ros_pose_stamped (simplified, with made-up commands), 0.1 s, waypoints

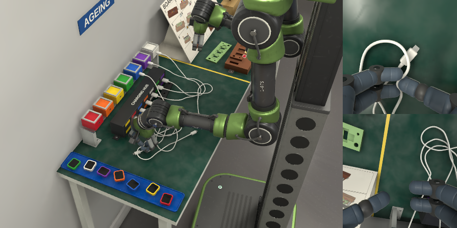R 338 -288 157, 8 1 -100, -15 99 0, 23, tips 0 -21 129, 12 19 130, -12 19 130. L 427 187 14, 3 -1 -100, 96 -27 3, 0, tips 0 7 130, 12 -5 131, -12 -5 131. Base. Camera 36 1174 1292, 19 -67 -72, -96 -27 0
right_pose: {position: {x: 0.3377, y: -0.2880, z: 0.1566}, orientation: {x: -0.076, y: 0.996, z: 0.004, w: 0.040}}
right_gripper: {position: 0.0229}
right_thumb: {thumb_x: 0.0000, thumb_y: -0.0206, thumb_z: 0.1293}
right_index: {index_x: 0.0115, index_y: 0.0194, index_z: 0.1303}
right_middle: {middle_x: -0.0115, middle_y: 0.0194, middle_z: 0.1302}
left_pose: {position: {x: 0.4273, y: 0.1869, z: 0.0137}, orientation: {x: 0.797, y: 0.604, z: 0.008, w: 0.011}}
left_gripper: {position: 0.0000}
left_thumb: {thumb_x: 0.0000, thumb_y: 0.0066, thumb_z: 0.1295}
left_index: {index_x: 0.0115, index_y: -0.0052, index_z: 0.1310}
left_middle: {middle_x: -0.0115, middle_y: -0.0053, middle_z: 0.1310}
base: {forward: 0.0000, left: 0.0000, turn_left: 0.000}

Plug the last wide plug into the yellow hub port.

right_pose: {position: {x: 0.3377, y: -0.2879, z: 0.1566}, orientation: {x: -0.071, y: 0.997, z: 0.004, w: 0.039}}
right_gripper: {position: 0.0233}
right_thumb: {thumb_x: 0.0000, thumb_y: -0.0214, thumb_z: 0.1297}
right_index: {index_x: 0.0115, index_y: 0.0193, index_z: 0.1304}
right_middle: {middle_x: -0.0115, middle_y: 0.0191, middle_z: 0.1302}
left_pose: {position: {x: 0.4319, y: 0.2256, z: 0.0147}, orientation: {x: 0.758, y: 0.653, z: 0.005, w: 0.003}}
left_thumb: {thumb_x: 0.0000, thumb_y: 0.0008, thumb_z: 0.1264}
left_index: {index_x: 0.0115, index_y: -0.0012, index_z: 0.1290}
left_middle: {middle_x: -0.0115, middle_y: -0.0004, middle_z: 0.1283}
base: {forward: 0.0005, left: -0.0002, turn_left: 0.000}
